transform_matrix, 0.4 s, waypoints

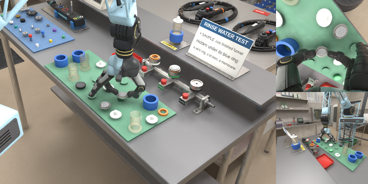R 623 -162 884, 0 3 -100, -23 97 3, 33, tips 0 -30 158, 30 111 168, 0 27 160, -30 111 167. Camera -231 -595 1626, 73 32 -60, 42 -91 4
matrix: -0.974 -0.227 -0.004 0.623 -0.227 0.974 0.026 -0.162 -0.002 0.026 -1.000 0.884; gripper: 0.033; thumb: 0.000 -0.030 0.158; index: 0.030 0.111 0.168; middle: 0.000 0.027 0.160; ring: -0.030 0.111 0.167

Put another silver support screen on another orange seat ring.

matrix: -0.974 -0.227 -0.003 0.668 -0.227 0.974 0.026 -0.168 -0.003 0.026 -1.000 0.932; gripper: 0.018; thumb: 0.000 -0.026 0.157; index: 0.030 0.100 0.173; middle: 0.000 0.020 0.158; ring: -0.030 0.102 0.173
